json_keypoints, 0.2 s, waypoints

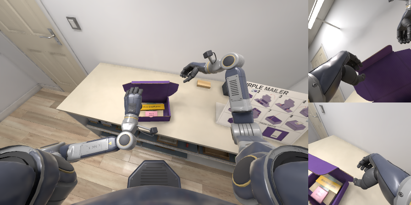R 584 -176 244, -9 56 -82, 99 14 -1, 36, tips 15 21 124, 21 73 126, 4 72 125, -12 73 122, -27 75 109. L 454 72 241, 88 -7 -48, -47 3 -88, 21, tips 15 -28 124, 21 -66 126, 4 -61 124, -12 -67 121, -27 -69 109. Base. Head 0 54. Camera 107 0 651, 59 0 -81, 0 -100 0
{"right": {"points": [594.0, -244.1, 342.7, 555.7, -180.4, 244.4, 611.3, -172.5, 243.9], "thumb": [15.2, 21.4, 124.4], "index": [21.1, 72.6, 125.6], "middle": [3.9, 72.5, 125.0], "ring": [-12.4, 72.9, 121.7], "little": [-27.3, 74.8, 109.4]}, "left": {"points": [348.7, 80.5, 297.7, 444.2, 72.4, 222.6, 463.6, 71.0, 258.5], "thumb": [15.3, -27.5, 124.1], "index": [21.0, -65.9, 125.6], "middle": [4.4, -60.8, 123.8], "ring": [-12.2, -66.6, 121.3], "little": [-27.5, -69.1, 109.4]}, "base": [0.0, 0.0, 0.000], "head": [0.000, 0.941]}

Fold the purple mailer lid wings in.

{"right": {"points": [594.4, -244.6, 342.9, 557.0, -180.3, 244.6, 612.5, -172.8, 244.4], "thumb": [15.3, 21.2, 124.4], "index": [21.1, 72.7, 125.6], "middle": [3.9, 71.9, 125.1], "ring": [-12.4, 73.3, 121.6], "little": [-27.4, 74.6, 109.4]}, "left": {"points": [347.9, 80.3, 298.2, 442.7, 72.1, 222.0, 463.3, 70.8, 260.1], "thumb": [15.5, -27.4, 124.1], "index": [21.0, -66.0, 125.6], "middle": [4.4, -65.8, 125.8], "ring": [-12.2, -66.1, 121.3], "little": [-27.8, -68.3, 108.8]}, "base": [0.0, 0.2, 0.000], "head": [0.001, 0.939]}
